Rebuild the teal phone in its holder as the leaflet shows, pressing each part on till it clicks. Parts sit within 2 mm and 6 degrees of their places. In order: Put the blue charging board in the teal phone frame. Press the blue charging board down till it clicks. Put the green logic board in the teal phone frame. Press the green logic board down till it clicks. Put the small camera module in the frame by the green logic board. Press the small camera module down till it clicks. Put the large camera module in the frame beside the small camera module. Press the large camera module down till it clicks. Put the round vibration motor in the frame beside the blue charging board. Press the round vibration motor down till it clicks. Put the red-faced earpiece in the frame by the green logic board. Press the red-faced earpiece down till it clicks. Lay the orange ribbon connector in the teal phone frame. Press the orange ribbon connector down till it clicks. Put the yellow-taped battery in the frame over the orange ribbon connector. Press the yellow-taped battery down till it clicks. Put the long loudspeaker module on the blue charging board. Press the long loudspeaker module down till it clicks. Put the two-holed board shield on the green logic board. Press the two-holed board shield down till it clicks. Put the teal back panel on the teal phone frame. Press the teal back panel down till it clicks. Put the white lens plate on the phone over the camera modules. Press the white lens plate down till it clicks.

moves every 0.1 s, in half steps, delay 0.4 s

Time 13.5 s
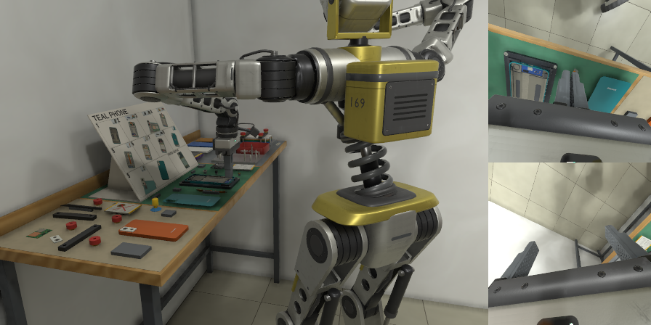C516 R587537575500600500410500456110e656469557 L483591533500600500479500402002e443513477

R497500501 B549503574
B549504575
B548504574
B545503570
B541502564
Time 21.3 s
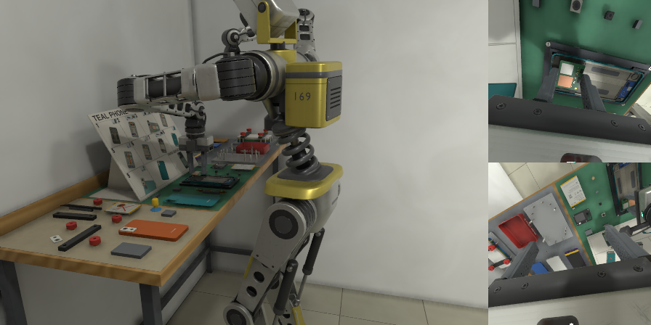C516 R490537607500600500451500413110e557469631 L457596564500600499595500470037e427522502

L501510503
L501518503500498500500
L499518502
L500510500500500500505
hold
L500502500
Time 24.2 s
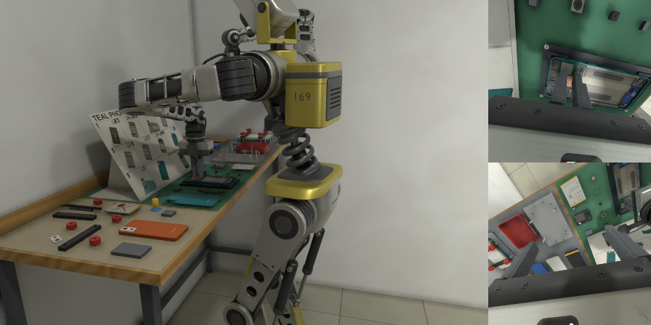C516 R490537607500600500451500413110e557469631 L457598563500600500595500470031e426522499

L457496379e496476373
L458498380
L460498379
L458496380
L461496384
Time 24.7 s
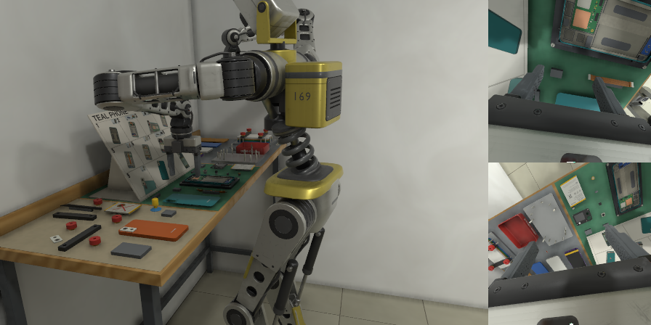C516 R490537607500600500451500413110e557469631 L447592536500600501596500471080e421515469

L467498405e551490402
L475500433
L486500466
L496500488
hold
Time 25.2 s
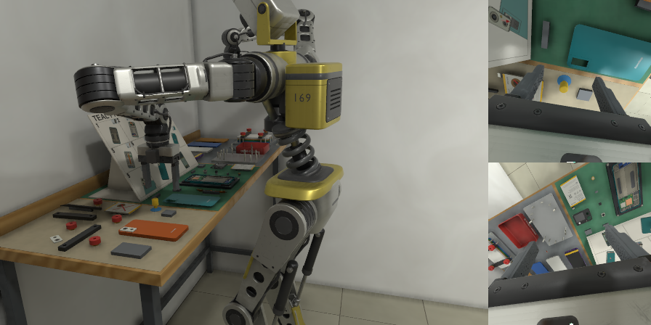C516 R490537607500600500451500413110e557469630 L436591504500600501596500470080e432513434

hold
hold
R501500506500502500500
R503500514499506502500
R508502521501508503500
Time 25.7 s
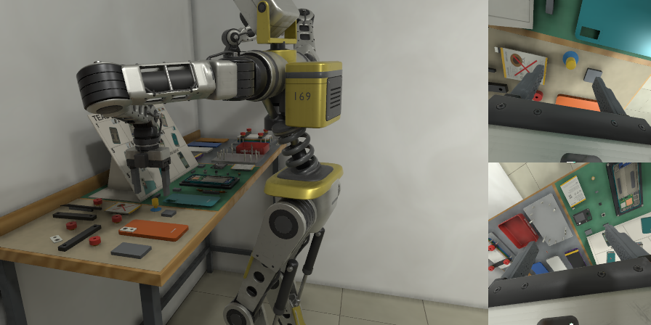C516 R490537607500600500451500413110e557469631 L434591498500600500596500470080e435513429

R510504530501512503500e526512504
R513504536500516504500e534514502
R517506541500518504500e540520504
R522512544499520506500e543528506
R526516546497522505500e547536508
R527522547495522504500e546544509
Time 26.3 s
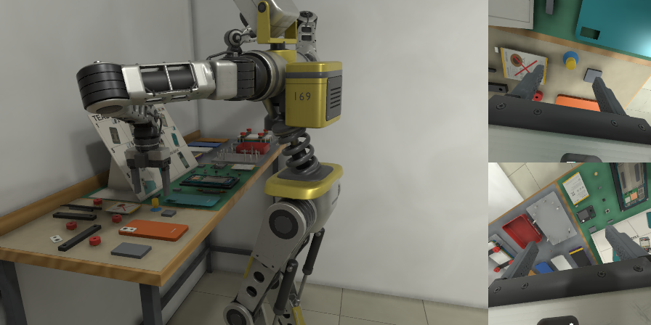C516 R492537612498600500444499417110e563472632 L434591498500600500596500470080e435513429

R528530543492522505500e544552508
R526538537492522505500e541558509
R523546528490520505500e534566509
R517552518488518504500
R511558509486514503500e520578510
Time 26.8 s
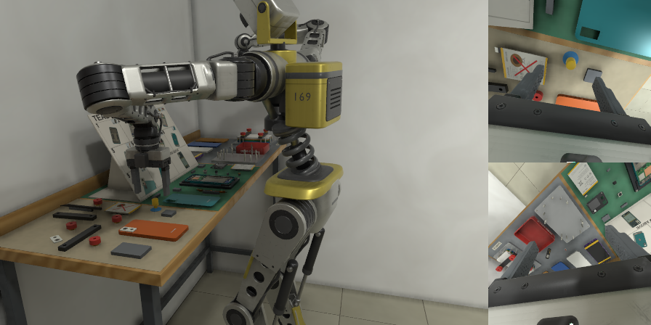C516 R498542624493600497429493430110e575483634 L434591498500600500596500470080e435513429

R502564497486510501500e507580511
R493568484486504501500e497584512
R483570471486500501500e485590512
R473566460486496501500e470586510
R463562449488490500500e459578510
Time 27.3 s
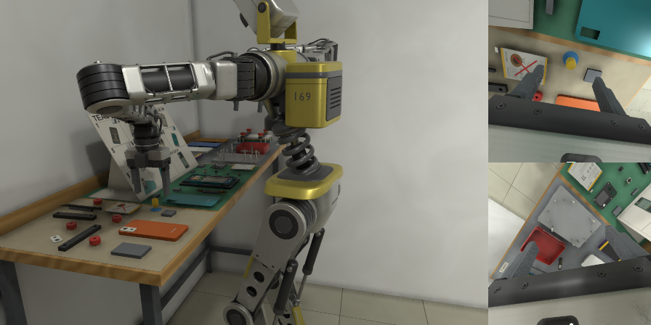C516 R503556630487598487419482444110e582504637 L434590498500600500596500470080e435513429

R458558439491486499500e445572509
R454550434494482499500e435564507
R453542431498478499500e429552505
R454536429501476498500e422542504
R456530431506474499500e419532502
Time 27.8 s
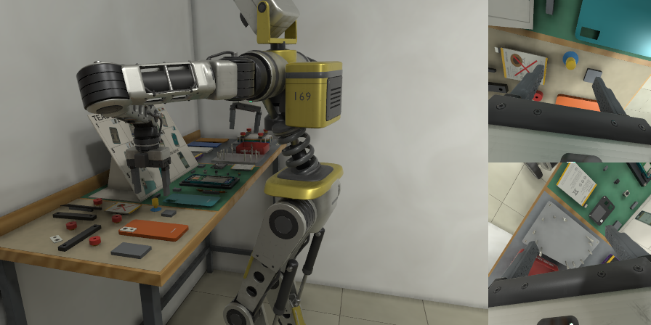C516 R496574619488596473421475444110e573527639 L434591498500600500596500470080e435513429

R460526435509472501500e417520498
R464520440512472500500e422514497
R470516446513474501500e422504494
R473514453514476499500e427498493
R476512462516476501500e433492491
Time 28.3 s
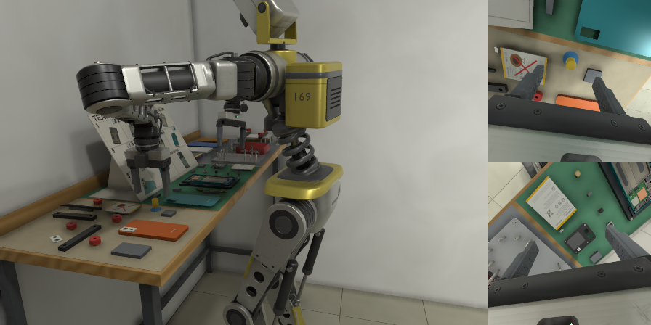C516 R483585600496596473436477427110e551537640 L434591498500600500596500470080e435513429

R481508470515478502500e441488489
R484506476515482502500e450488490
R485506482515484502500e454486491
R488504485512486503500e463486491
R492502490511490502500e470490491
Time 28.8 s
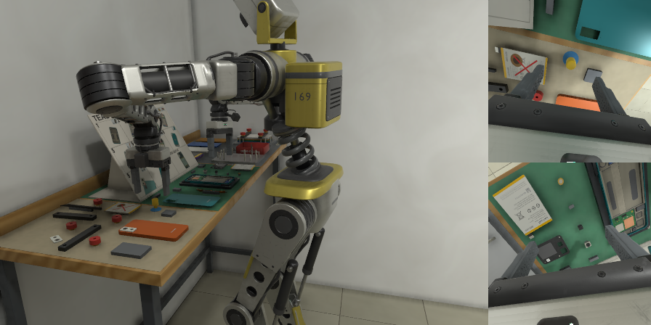C516 R475589587501599487456488411110e531537638 L434591498500600500596500470080e435513429

R494502494507492500500e480492495
R497502498504496500500e489494498
hold
hold
hold
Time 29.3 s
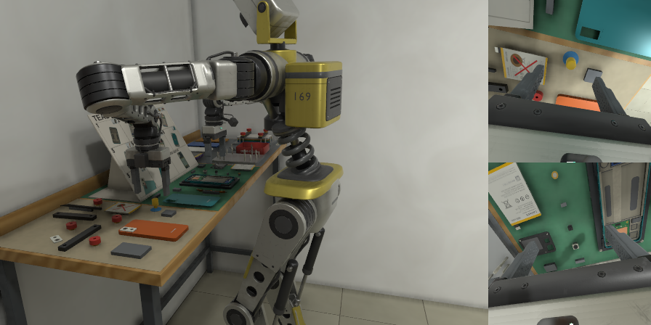C516 R472590583500600499468499405110e522534636 L434591498500600500596500470080e435513429

R500510500500498500460
R503522499500498500460
R503530499500500500460
R500534500500500500460
R498532499500500500460
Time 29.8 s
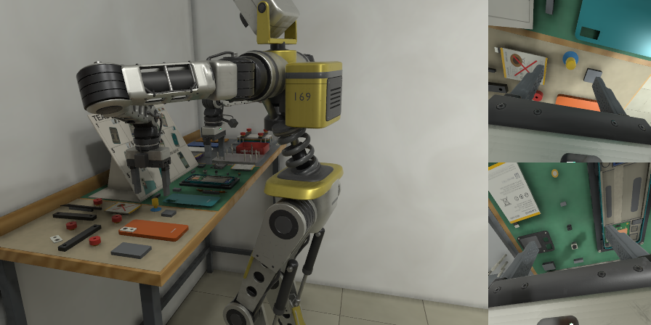C516 R472590583500600500469500405110e521533636 L434591498500600500596500470080e435513429

R500528500500500500483
R500520500
R500510500
R500504500
hold
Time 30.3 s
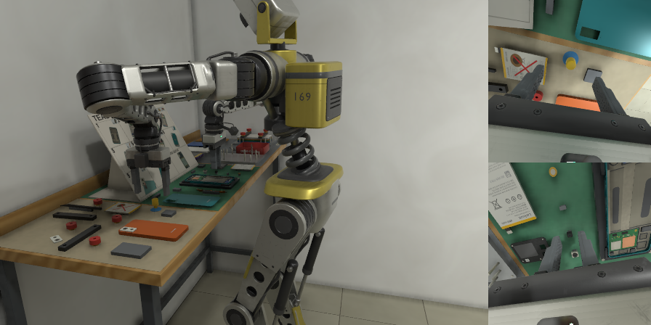C516 R472599583500600500470500405021e522537635 L434591498500600500596500470080e435513429

hold
R500500500500500500487
hold
hold
hold
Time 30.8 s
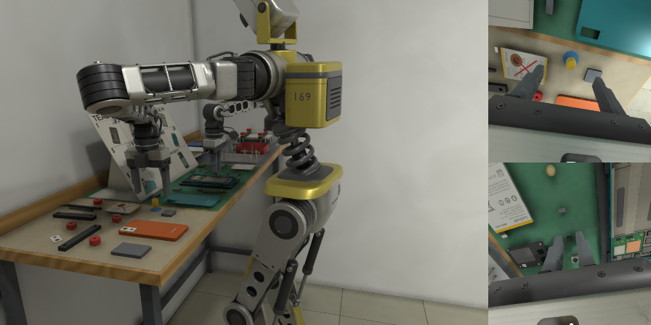C516 R472601583500600500470500405021e522538634 L434591498500600500596500470080e435513429

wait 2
R500486500
R498474496
R488464481
R476460462
R461474438
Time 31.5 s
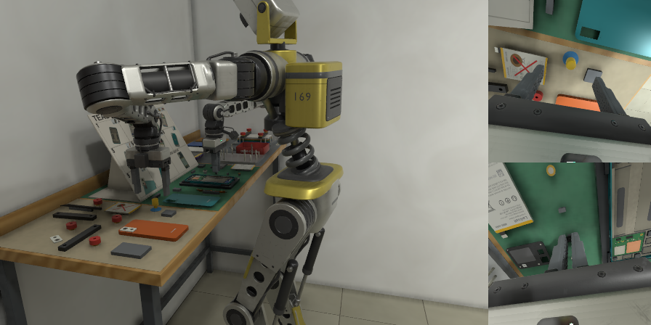C516 R472600583500600500470500405008e522537635 L434591498500600500596500470080e435513429

R448492416
R443500409
R447504414
R464516440
R480526467499498502500
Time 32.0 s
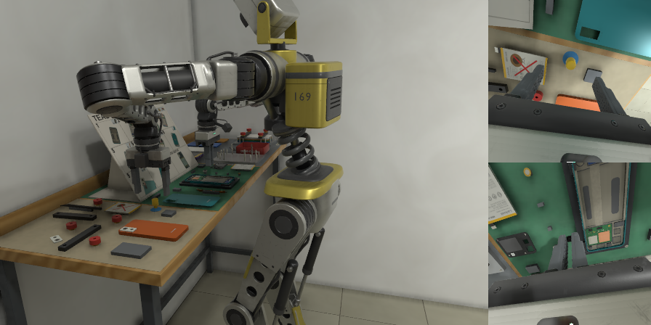C516 R464593570500600501470501405008e508537627 L434591498500600500596500470080e435513429

R492518486
R498506496
hold
hold
hold
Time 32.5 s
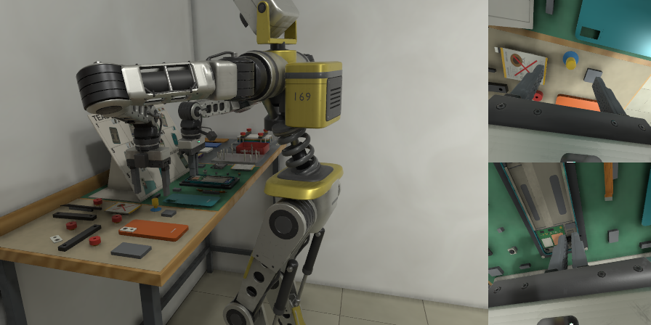C516 R455596556500600501471501404008e496540615 L434591498500600500596500470080e435513429

R499508502495500504500
R499516502493500507500
R500516500494500506500
R501510498497500501506
R500504500500500500500
hold
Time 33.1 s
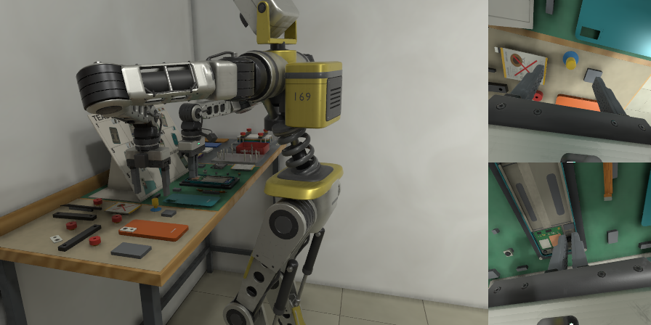C516 R455598556498600498471498404008e497540615 L434591498500600500596500470080e435513429

hold
R500498500
R503494499503500495500
R504488498507500493500
hold
R502498501
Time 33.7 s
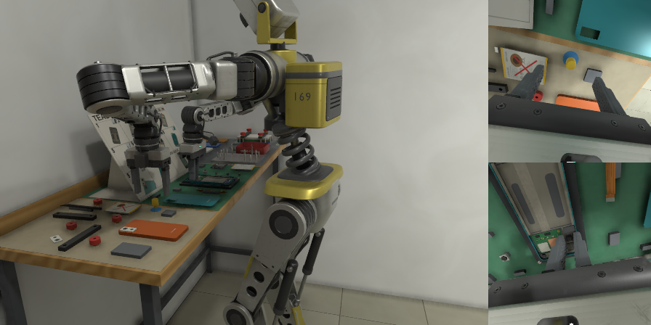C516 R455600556496600497471496404014e499542616 L434591498500600500596500470080e435513429

R502500501
R500500500501500498492
hold
R500500500
hold
